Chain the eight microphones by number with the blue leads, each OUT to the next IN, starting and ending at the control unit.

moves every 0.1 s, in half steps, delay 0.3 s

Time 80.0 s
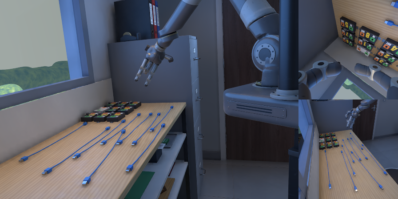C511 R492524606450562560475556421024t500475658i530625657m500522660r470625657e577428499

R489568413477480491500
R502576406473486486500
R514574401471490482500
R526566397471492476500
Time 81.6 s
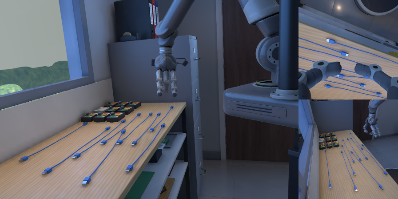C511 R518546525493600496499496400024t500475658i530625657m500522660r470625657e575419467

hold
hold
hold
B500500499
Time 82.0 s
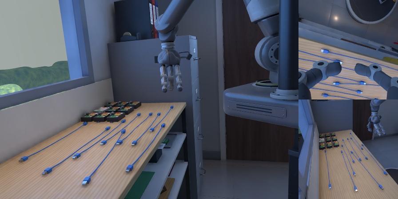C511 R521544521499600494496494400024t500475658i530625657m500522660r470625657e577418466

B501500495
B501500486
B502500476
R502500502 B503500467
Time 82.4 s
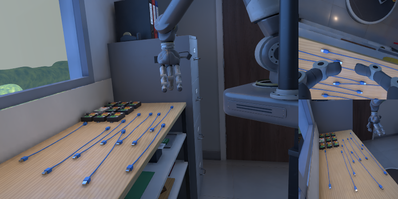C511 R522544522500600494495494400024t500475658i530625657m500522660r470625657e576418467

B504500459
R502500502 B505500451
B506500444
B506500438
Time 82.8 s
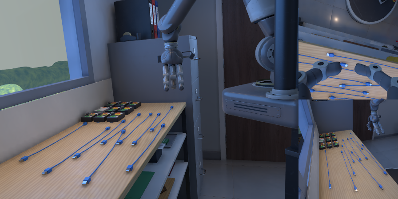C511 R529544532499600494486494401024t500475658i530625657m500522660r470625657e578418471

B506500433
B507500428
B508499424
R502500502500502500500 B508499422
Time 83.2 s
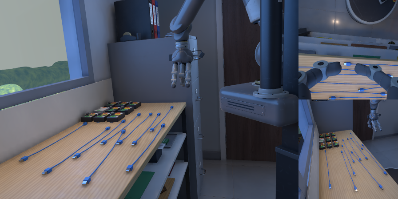C511 R544544546498600494470494405024t500475658i530625657m500522660r470625657e583418479

B508499421
B508499421
B508499421
B507499423
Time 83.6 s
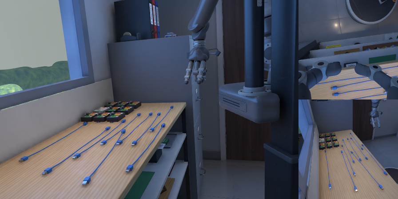C511 R569544563497600495448494415024t500475658i530625657m500522660r470625657e592418489

B507499426
B507499431
B507499436
R498500500 B506500441
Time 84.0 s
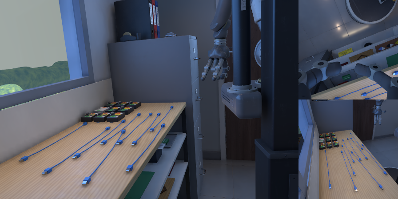C511 R598544573495600496429494430024t500475658i530625657m500522660r470625657e602418495

B505500448
B504500455
B503500463
B503500471
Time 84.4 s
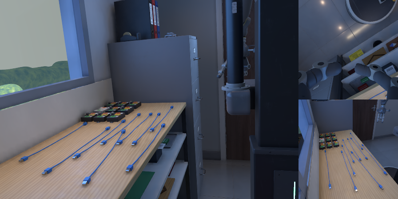C511 R624544576495600497416494447024t500475658i530625657m500522660r470625657e611418499

B502500480
R498500500 B501500490
R496500500500498500500 B504500498
B514500500
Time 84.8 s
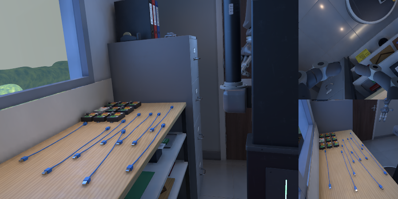C511 R636544575494600497411494455024t500475658i530625657m500522660r470625657e615418500

B528500501
B541500501
B551500501
B556500500
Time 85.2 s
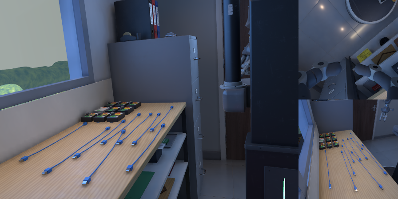C511 R638543578494600498411494454024t500475658i530625657m500522660r470625657e618418505

B557500500
B553500500
B546500500
B535500500
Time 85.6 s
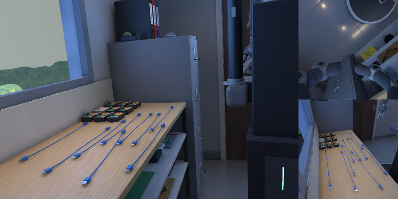C511 R648544599494600497411494454024t500475658i530625657m500522660r470625657e629418527

B521500500
B507500501
B501500504
B502500510
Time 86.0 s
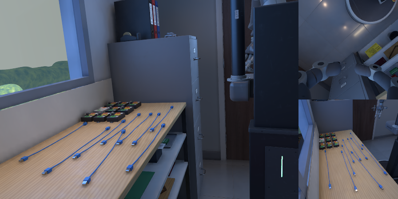C511 R656544616494600497411493454024t500475658i530625657m500522660r470625657e635418541

B506500516
B508500523
B509500529
B511500535
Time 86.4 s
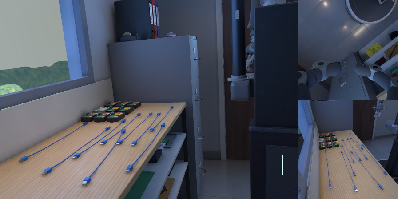C511 R654544618494600497412494453024t500475658i530625657m500522660r470625657e635418543

B513500541
R500500502 B515501547
B517501552
B519501556
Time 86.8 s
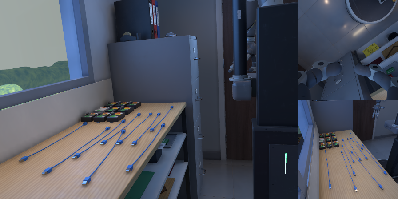C511 R644544623495600497417494444024t500475658i530625657m500522660r470625657e632418547

B520501560
B521501565
R498500500 B522501569
B524502572
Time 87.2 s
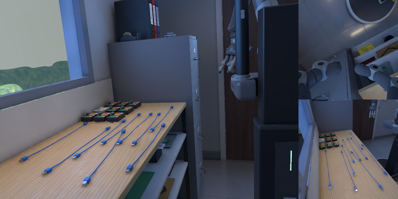C511 R626544631495600496427494432024t500475658i530625657m500522660r470625657e626418554

B525502575
B525502577
R500500498 B526502579
B526502581
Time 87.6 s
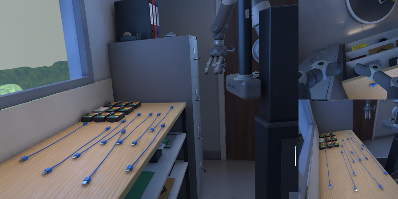C511 R600544636496600495444494417024t500475658i530625657m500522660r470625657e617418561

B527502582
B527502583
B527502583
B527502583
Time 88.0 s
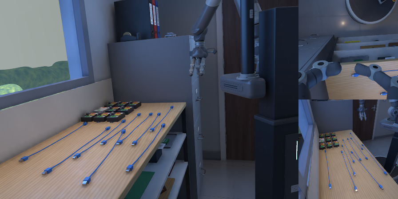C511 R571544635498600494466494406024t500475658i530625657m500522660r470625657e606418566

B527502582
B526502580
B526502578
B525502576
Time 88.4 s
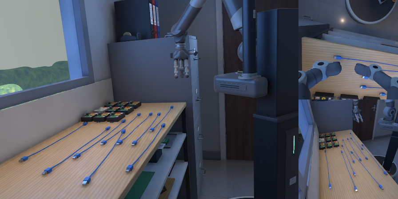C511 R538544625500600494494494400024t500475658i530625657m500522660r470625657e592418569

B524502574
B523502570
B522502566
B521502562
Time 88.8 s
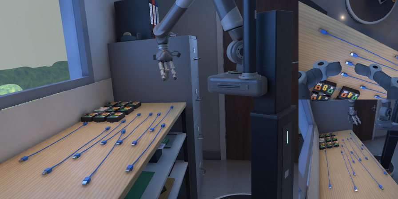C511 R517544611501600494515494401024t500475658i530625657m500522660r470625657e580418568

B519502558
B518502553
B516502548
R500500502 B514501543
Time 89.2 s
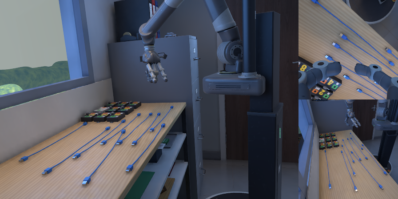C511 R499544594502600494535494407024t500475658i530625657m500522660r470625657e570418565

B512501538
B511501533
B509501527
B507501521
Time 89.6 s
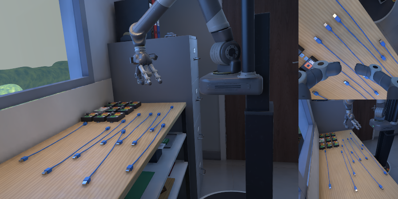C511 R489544581503600494548494413024t500475658i530625657m500522660r470625657e564418562

B504501515
R502498502 B502501509
hold
hold
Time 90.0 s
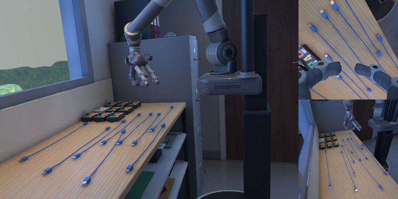C511 R484544573503600495555494417024t500475658i530625657m500522660r470625657e561418560

hold
B500500500
R500506500e500506500
R500520500e500520500
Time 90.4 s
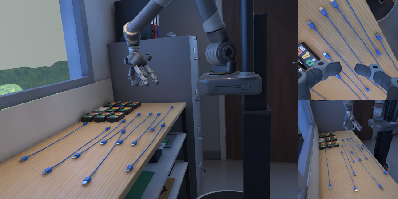C511 R484544572503600495556494417024t500475658i530625657m500522660r470625657e561418560

R500534500e500534500
R500546500e496542500
R500552500e494544498
R500548500e496542498
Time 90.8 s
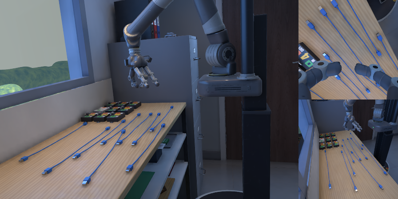C511 R484548572503600495556494417024t500475658i530625657m500522660r470625657e561422560

R500540500e500540500
R500538500e502540500
R500536500e502540500
R500538500e502540500
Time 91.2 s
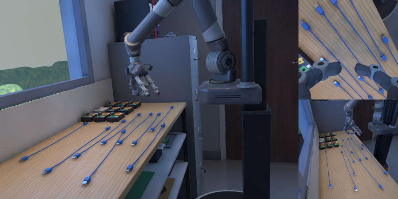C511 R484559572504600495556494417024t500475658i530625657m500522660r470625657e560432560

R500536500e504540502
R500526502e508536502
Re506518502
hold
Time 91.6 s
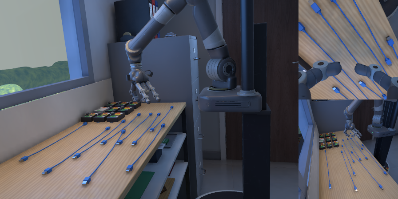C511 R484567572503600495556494417024t500475658i530625657m500522660r470625657e560441560

hold
hold
hold
R496498498500488500500t500496500m500504501
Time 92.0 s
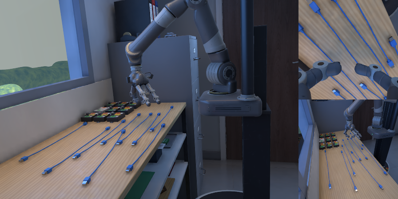C511 R484568572503600495556494417024t500475658i530625657m500522660r470625657e561443560

R490496493498474502500t500493500m500507501
R481494491496454504500
R475494488496434504500m500504500
R467496484494420504500
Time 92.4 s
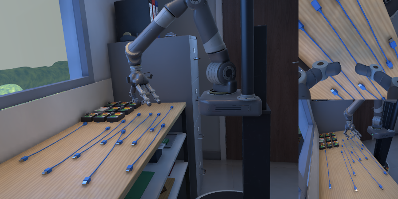C511 R483568571503600494563493423030t500472658i530625657m500526660r470625657e560443560

R463498482492412503500
R463500484492410503500
R463500484492410501500
R463500482492408499500
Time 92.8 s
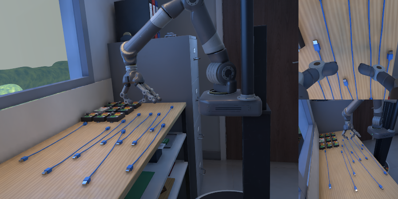C511 R476567568505600492596493472038t500469658i530625657m500529660r470625657e555445560

R463502482490408499500
R463502484490408497500
R461500484492408496500
R461500482494410494500
